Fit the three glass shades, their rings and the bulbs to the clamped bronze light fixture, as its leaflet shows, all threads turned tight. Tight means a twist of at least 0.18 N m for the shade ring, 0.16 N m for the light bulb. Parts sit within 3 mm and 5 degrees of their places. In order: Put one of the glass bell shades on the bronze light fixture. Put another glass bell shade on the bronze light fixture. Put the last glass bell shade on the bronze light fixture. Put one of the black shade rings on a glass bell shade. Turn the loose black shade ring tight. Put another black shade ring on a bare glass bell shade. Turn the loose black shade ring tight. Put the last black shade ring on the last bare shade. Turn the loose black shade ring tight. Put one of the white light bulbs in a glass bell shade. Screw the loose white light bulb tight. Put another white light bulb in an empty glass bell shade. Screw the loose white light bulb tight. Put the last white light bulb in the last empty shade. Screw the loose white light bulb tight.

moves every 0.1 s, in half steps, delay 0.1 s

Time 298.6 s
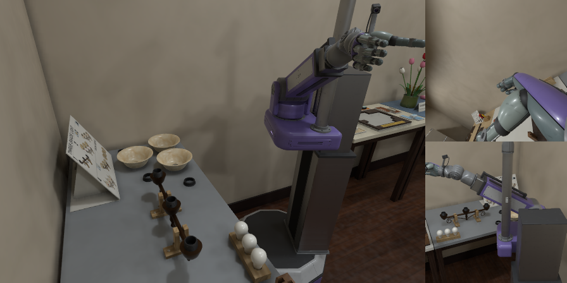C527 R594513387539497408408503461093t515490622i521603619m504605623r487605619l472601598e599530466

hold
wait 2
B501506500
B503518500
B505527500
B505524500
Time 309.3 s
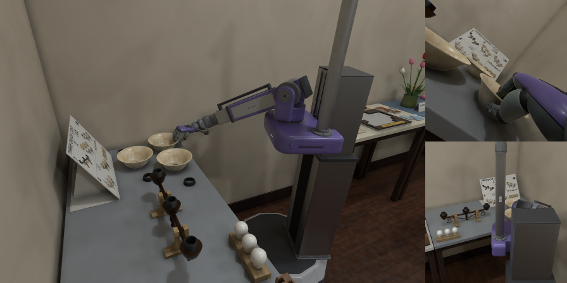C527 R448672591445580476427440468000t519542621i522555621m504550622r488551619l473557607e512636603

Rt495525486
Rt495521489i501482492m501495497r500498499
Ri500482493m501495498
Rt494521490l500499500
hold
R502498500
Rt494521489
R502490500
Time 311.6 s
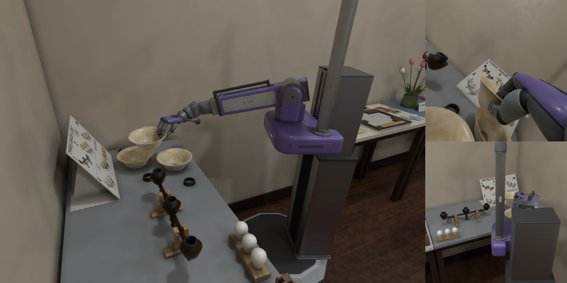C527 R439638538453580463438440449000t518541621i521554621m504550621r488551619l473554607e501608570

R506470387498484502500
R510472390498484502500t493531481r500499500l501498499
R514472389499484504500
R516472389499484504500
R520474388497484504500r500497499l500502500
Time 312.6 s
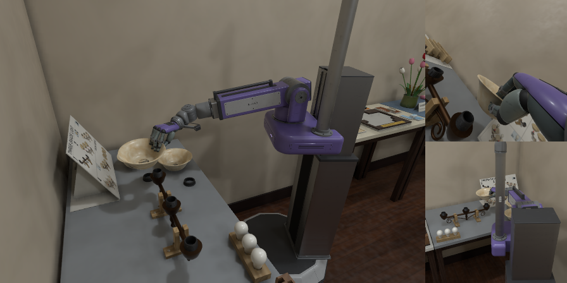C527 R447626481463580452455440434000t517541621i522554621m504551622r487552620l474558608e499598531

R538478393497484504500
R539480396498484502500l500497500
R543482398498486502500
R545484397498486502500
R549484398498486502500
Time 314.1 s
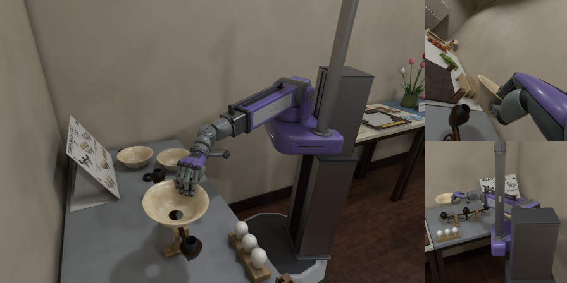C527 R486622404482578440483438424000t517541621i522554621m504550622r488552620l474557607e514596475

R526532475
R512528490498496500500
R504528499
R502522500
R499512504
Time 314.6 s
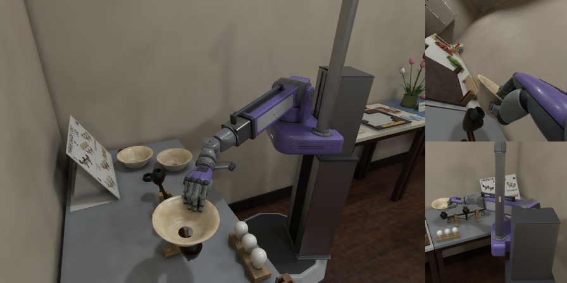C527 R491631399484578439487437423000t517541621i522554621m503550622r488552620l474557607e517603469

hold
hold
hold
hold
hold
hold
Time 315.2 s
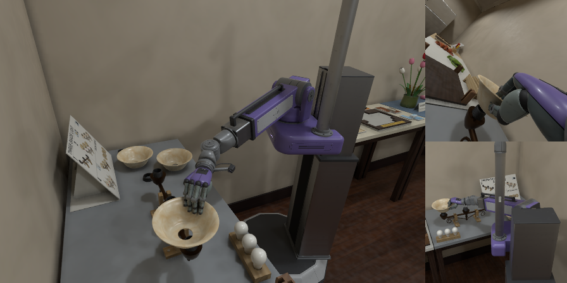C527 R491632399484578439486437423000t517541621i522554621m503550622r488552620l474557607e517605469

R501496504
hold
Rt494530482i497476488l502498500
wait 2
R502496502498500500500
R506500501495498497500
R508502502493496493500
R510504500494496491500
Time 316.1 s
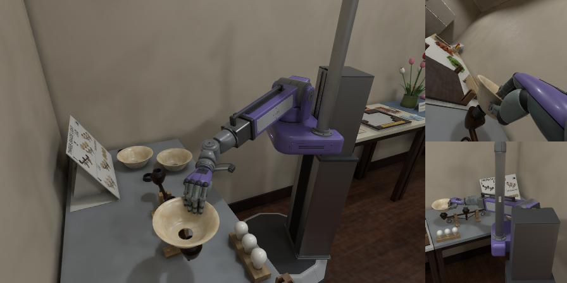C527 R492632399485577438486437424000t517541621i522554621m503550622r488552620l475556607e517605469

R510502500494496491500l500499500
R508504500493498493500
R504506503
R502508502
R502510502
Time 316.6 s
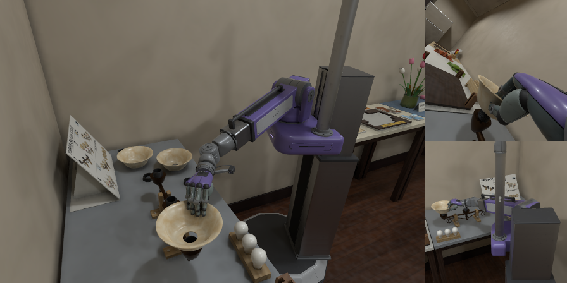C527 R494634399492575435483435426000t517541621i522554621m503550622r488551620l474556607e516608470

R502510502
R502508502
R502508502
R502508502
R502508502
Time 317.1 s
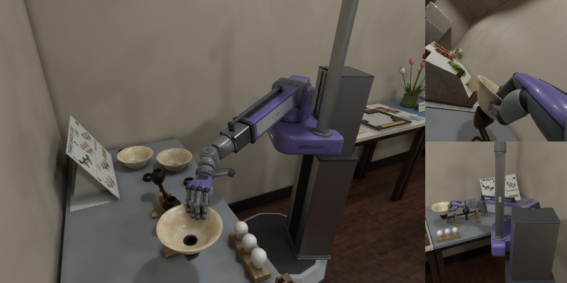C527 R494637399492575435483435426000t517541621i522554621m503550622r488551620l474556607e516611470

R502508502
R502510502
R500510502
R500508502
R500506502
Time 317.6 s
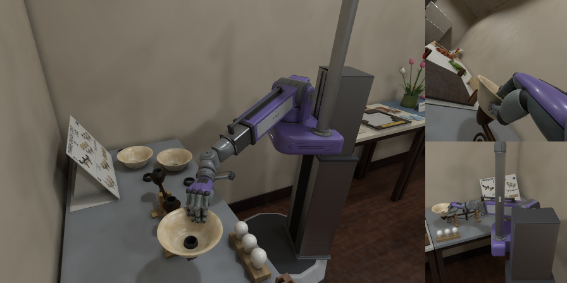C527 R494640399492575435483435426000t517541621i522554621m503550622r488551620l474556607e516613469

R502504502i497475488l499499500
R502502502
hold
hold
R502498502500498500500t498523488i498482492m501496498r500497499
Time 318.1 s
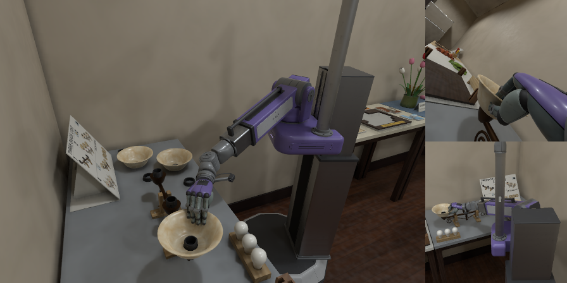C527 R494642399492575435483435426000t516540621i521553621m503550622r488551620l474556607e516615469

R501498504t497509497i499494498m500499500r500499500
R501496504500500500500t500499500i500501500m500501500r500501500l500501500
hold
R500496502t499499499m500501499r500501500l500502500
Ri500499500m500501500r500501500l500502500
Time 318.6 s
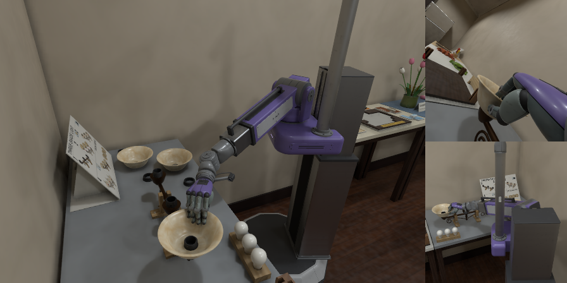C527 R494642399493576435484435426000t517538622i521556621m503551622r487553620l474557607e516614470

Rt499498500i500502501m500503500r500504500l501501500
Rt499494500i500507501m500508500r500507500l500504500
Rt498489501i500512502m500512501r500509500l499506500
R502498502t498491500i500509501m500511501l500505500
Rt499496500r500507500l499507500
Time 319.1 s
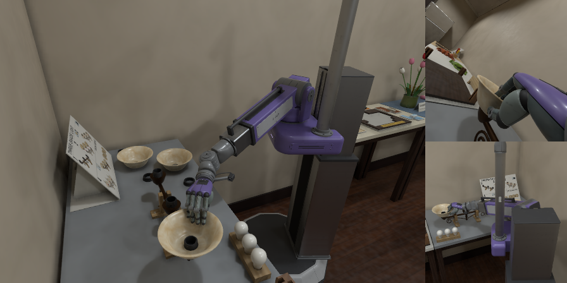C527 R494642399493576435484435426013t516532622i521562623m503559622r487559620l474561608e516614470

Ri499500500
R500496502l499504500
R502482511t500497500i500503500m501504500r500505500l500505500
R505464524t500494501i500507500m501508500r500508500l501505500
R505450534500502500500t500492501i500509500m500509500r500509500l501506500
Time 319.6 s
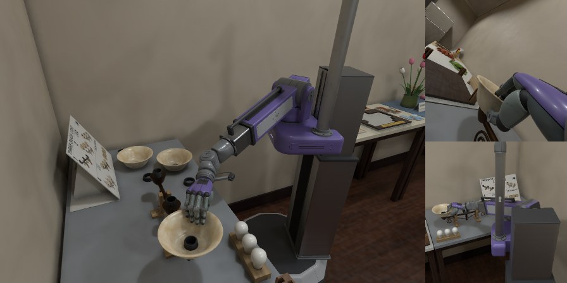C527 R494641399493576435484435426024t515528621i521567623m504566623r487567620l473569608e516614470

R503446537502504500500t500494500m500506500l500504500
R488446549505506503500i500503499l499504500
R471448565509510506500l499503500
R451454580513512507500
R439464590519512508500
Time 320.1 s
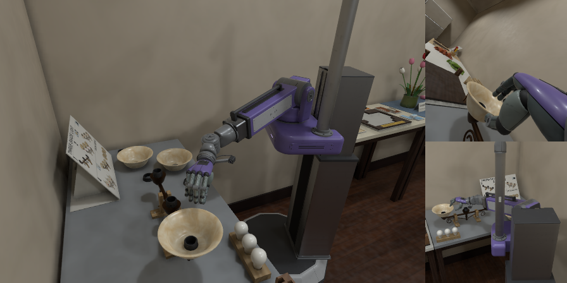C527 R492628410488578438482437424040t515520622i521575623m504575623r487576620l473576607e518602479

R433474593523510509500
R432478595522510511500
R432482596522510511500
R434488597524510511500
R435492599526510511500
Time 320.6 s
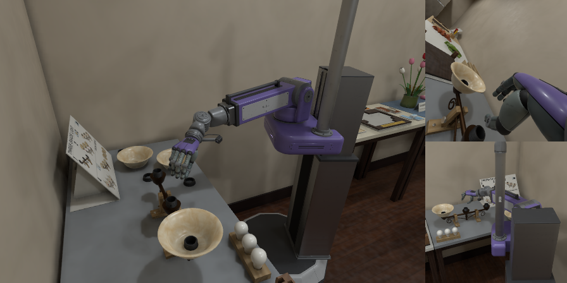C527 R475622434477586454479449416040t515520622i521575623m504575623r487576620l472577607e511590495

R439496600526510511500
R440498604524510511500
R444500605524510511500
R448504606519510508500
R450508608513510505500
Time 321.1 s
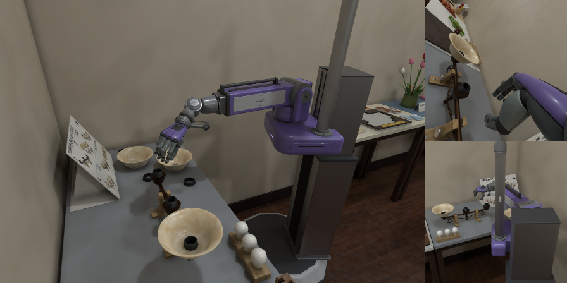C527 R460621460466591474475465410040t515520622i521575623m504575623r487576620l472577607e503584509

R455510611509508504500
R459512614507508504500
R466514618508510502500
R471518615506512501500
R478522618502510500500
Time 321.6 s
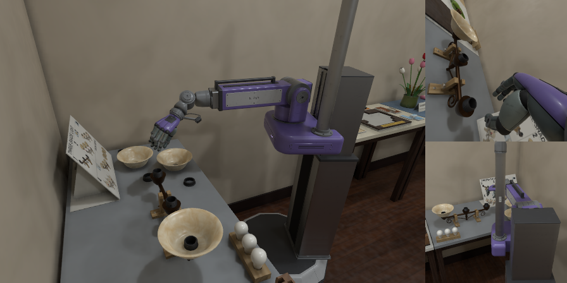C527 R448624488462591485469472409040t515520622i521575623m504575623r487576620l472577607e498584527

R487524618496508499500
R494526621489508496500
R502530621483508495500
R513532619481508494500
R522536617479506494500
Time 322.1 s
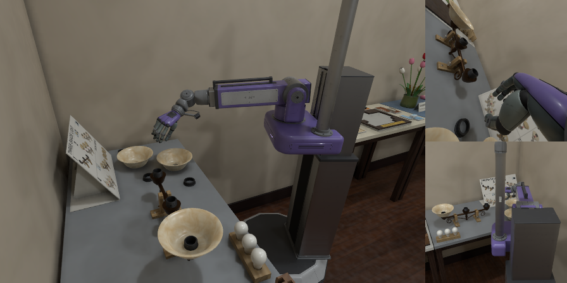C527 R445630517462591482462467414040t515520622i521575623m504575623r487576620l472577607e497591551

R532540615479506494500
R541542610477506493500
R553546602475504495500
R560550596475504495500
R568556587476504497500
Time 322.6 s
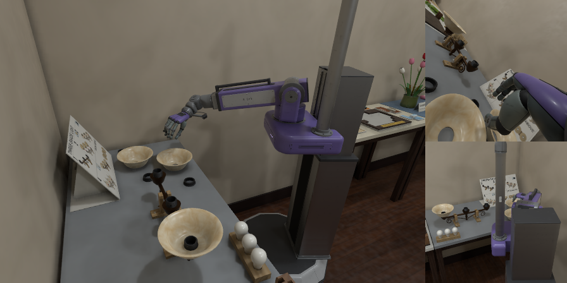C527 R454640545465587465456452424040t515520622i521575623m504575623r487576620l472577607e504604577

R573560576476506497500
R561552553482504496500
R539540528491502496500
R518526510
R506516499
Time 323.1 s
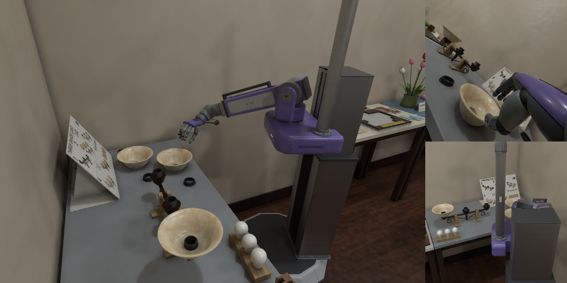C527 R469653560464580452453440436040t515520622i521575623m504575623r487576620l472577607e517619592

R501514496
R497514493500498500500
R497510495
R496506497
hold
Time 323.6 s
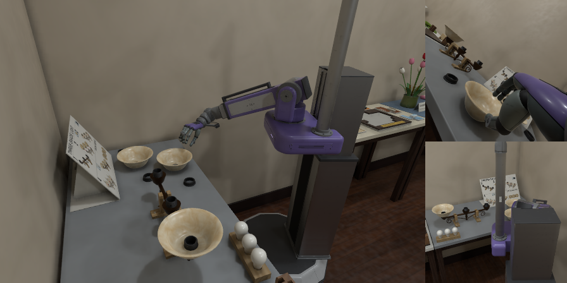C527 R469657559465580452453440435040t515520622i521575623m504575623r487576620l472577607e516623592

hold
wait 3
R502500498
hold
hold
hold
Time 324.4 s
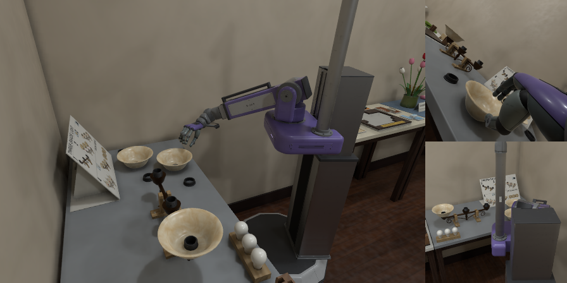C527 R469657559465580452453440435040t515520622i521575623m504575623r487576620l472577607e516623592

R494516491t500503500i500498500m500497500r500496500l500497500
R487534483t500505500i500496500m500495500r500494500l500494500
R484546476m500495500r500494500l500496500
R484546478t500504500i500497500m500495500r500493500l500495500
R486542479t500503500i500497500m500495500r500493500l500493500
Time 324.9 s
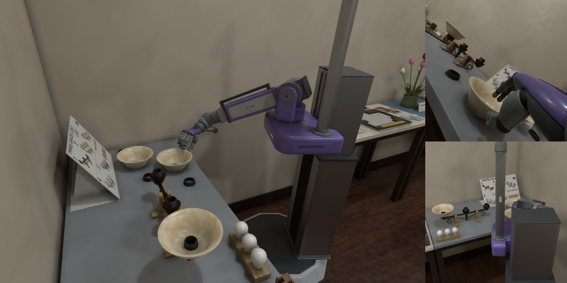C527 R467664556465580451453440435031t515524622i521572623m504570623r487570620l472572607e514628590

R487538481t500503500i500497500m500495500r500493500l500493500
R491528486t500504500i500497500m500495500r500493499l500494500
R494520491t500504500i500497500m500495500r500493499l500496500
R497510495t500504500i500497500m500495500r500494500l500497500
Rt500504500i500496500m500495500r500495500l501500500
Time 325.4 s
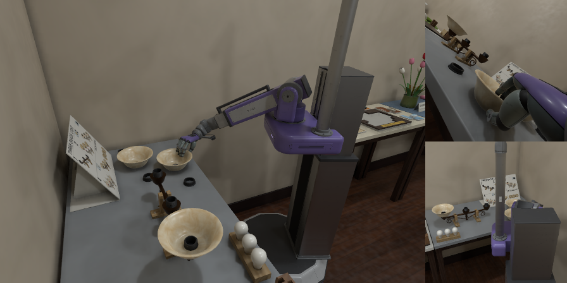C527 R464672552465580451453440435021t515529622i521567623m504563623r487559619l472564608e511635587

Rt500504500i500496500m500495500r500501500l500501500
Rt500504500i500496500m500495500
Rt500504500i500496499m500495500l500501500
Rt500504500i500496499m500495500
Rt500504500m500495500l500501500
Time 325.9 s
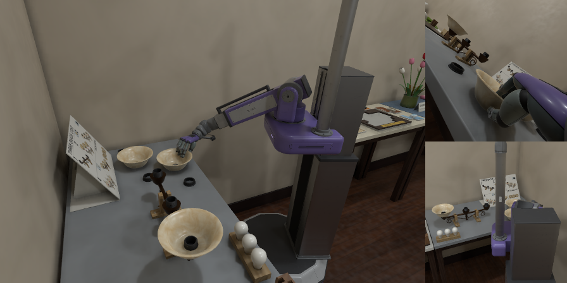C527 R464672551465580452453440435008t515535622i521561622m504555623r487560620l472565608e511636586

Rt500504500i501500500m500499499
Rt500504500m500500499
Rt500502500i500501500l500501500
Rt500499500
Ri500502501
Rt501515494i500497500m500495498r500498499
Rt504529486i499489497m501491496r501496499l500499500
Rt506537477i499482493m501488494r501495498
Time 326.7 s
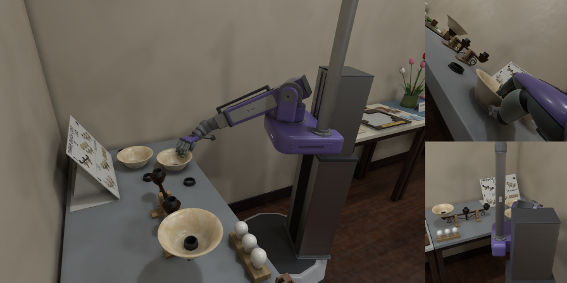C527 R464672552465580452453440435002t515541621i521560622m504555623r487560619l473566608e511636586

Rt505532479m501486492r501494498
Rt504531480i499484494m501484492
Rl500499500
Ri500483494
R500488500i501482493r500499500
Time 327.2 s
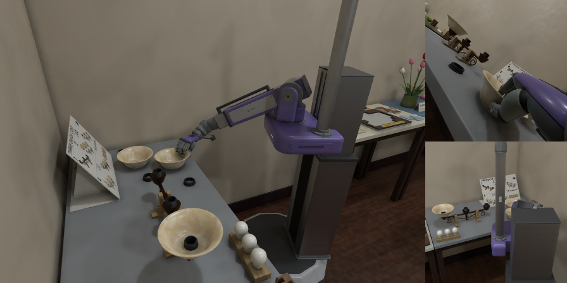C527 R464672551465580452453440435000t516544620i518559622m501553623r488555618l473565608e511636586

R500470500
R498448491500498500500
R494428478500496502500m504487493r500499500l500499500
R488414459500492502500
R484410440499488504500t502530481i502481493r500499500
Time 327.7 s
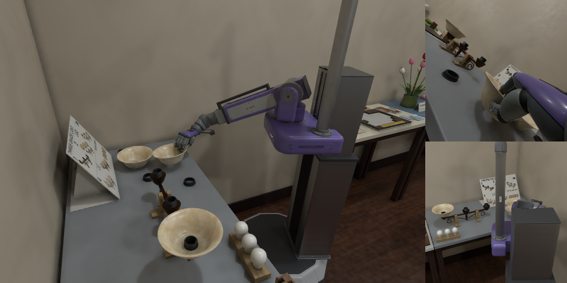C527 R463661549466581452454441434000t517544620i518559622m501552622r488553618l473564608e510628585

R483416423501486506500
R485422411501484506500
R486430405499484506500
R489436402499484506500t500530481r500498499
R492442398499482506500
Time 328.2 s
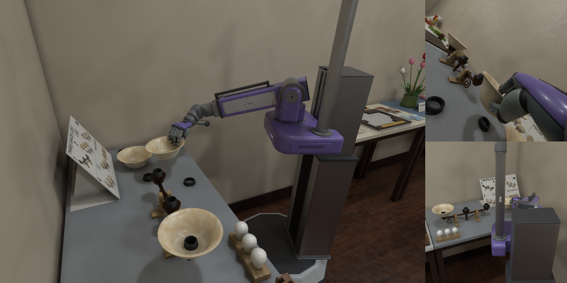C527 R459642528470581449465441427000t517544621i521559622m502552623r488554618l473564608e504611571

R496448397499482506500
R499450394497484505500
R503454393497486504500
R507458393495486503500
R509462392496488501500t499530481m504486492r501498499
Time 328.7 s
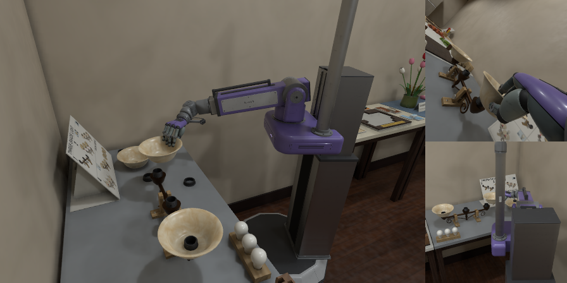C527 R458630501476581446477441422000t517544621i521559622m502552623r487553618l473564608e498601551

R514466391496488501500
R518470387496490501500
R522474388494490501500
R524480389494490499500t498530482
R528488391494490499500
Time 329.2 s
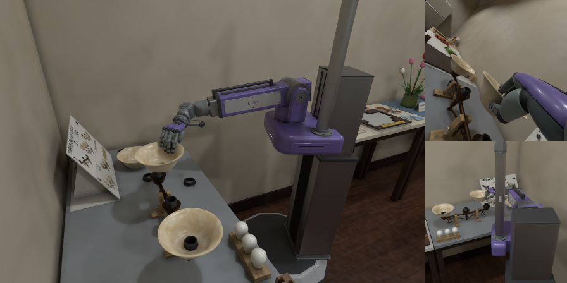C527 R462623472481580443484440422000t517544621i521559622m502552623r488553618l473564608e497596530

R532498392494490499500
R532510402496492499500
R528522422496492501500
R523528447496494501500
R514530470t497530482
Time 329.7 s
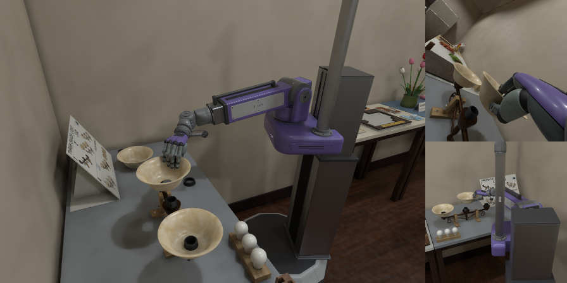C527 R469625448487579440489438422000t517544621i521558622m502552623r488554618l473564608e498597511

R506528489498498500500
R502526498
R502520502
R502512502
hold
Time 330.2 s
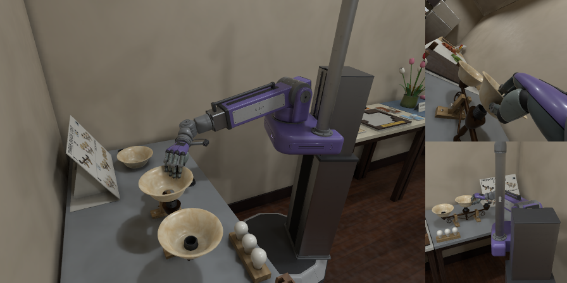C527 R470632445488578439490438422000t517544621i521558622m502552623r488554618l473564608e498604507

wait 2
Rt496529482m503485491
R502496502498500502500
R501496504
Rm502486492r500497499
hold
R502496502
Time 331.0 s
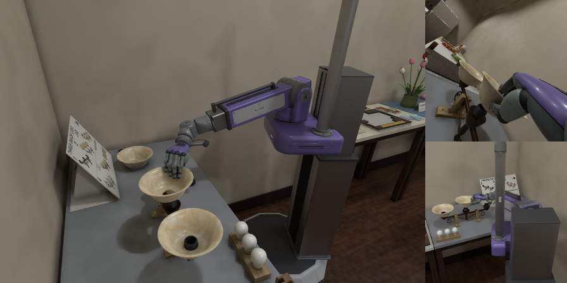C527 R470633445487578439490438422000t517544621i521558622m503552623r488554618l473564608e498605507

Rt496529482m503485491
hold
R504496501500500502500
R508500500499500504500
R512502500499502506500
R512504500499502506500t495529483m502486492r501496498
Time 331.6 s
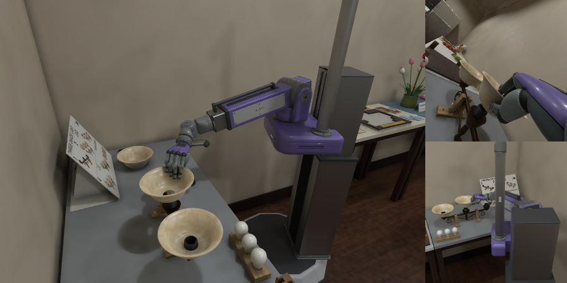C527 R471633445486578439491438422000t516544621i521558622m503552623r488553618l473564608e499605507

R513502498501502506500
R513504498
R510506500499500504500m502485491r500497499
R504508501
R502508502
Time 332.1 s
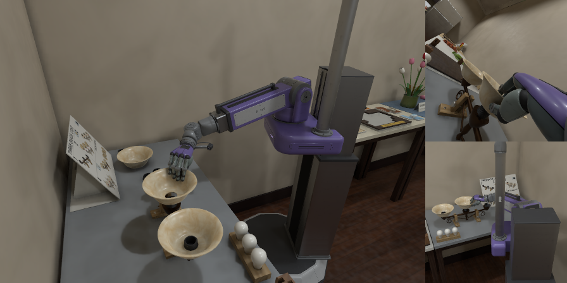C527 R473635444483578440493438422000t516543621i521558622m504552623r488553618l473564608e503606507

R502508502t494529482m500488493
R502508502
R500508502m499489494r501496498
R502508502
R502510502t495529483m500487493
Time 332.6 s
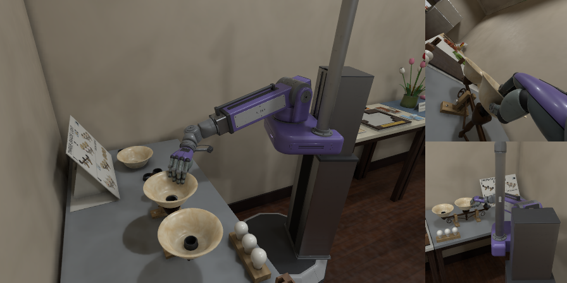C527 R473638444483578440493438422000t516543621i521558622m504553623r488554618l473564608e503608506

R502510502m502485491
R502510502
R502508502
R502508502m501486493
R502508502
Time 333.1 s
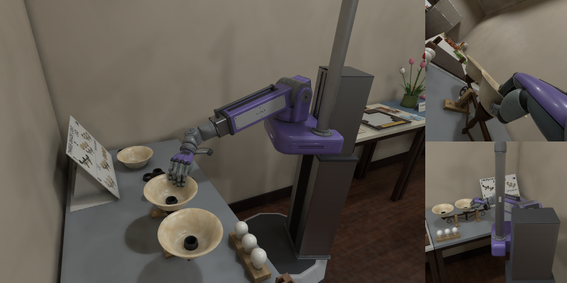C527 R473641444483578440493438422000t516543621i521558622m504553623r488554618l473564608e503611506

R502506502
R502504502m502485491
R502504502
hold
hold
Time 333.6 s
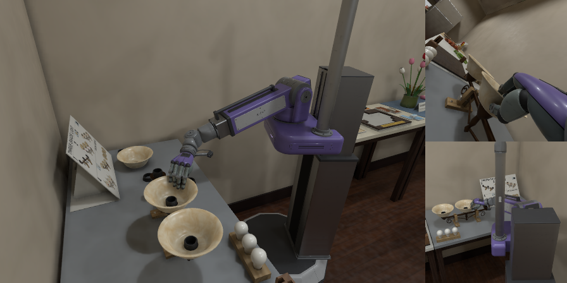C527 R473643444483578440493438422000t515543621i521558622m504552623r488553618l473564608e503613506

R502498502
hold
hold
Rt496525486i499485495m501488493
R501496504500500500500t497511495i499494498m501495497r500499499
Rt500499500i500501500m501500500r500501500
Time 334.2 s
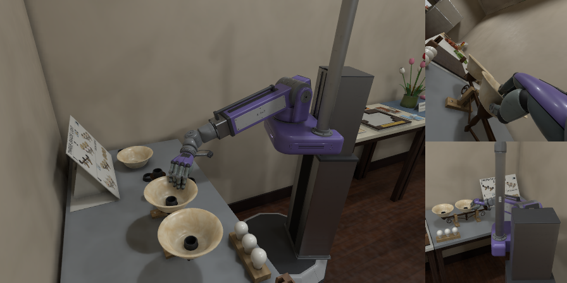C527 R473643444483578440493438422000t515543621i521558622m503553623r488553618l473564608e503613506

Rm501501500l500501500
R502496502t499499500i501500500r500501500l500502500
Ri501500500m500501500r500501500
Rt499498500i500502500m500502500r500503500l500503500
R500498502t499493499i500507500m500507499r500507501l500506500
Rt499487500i499514501m500511500r500510501l500506500
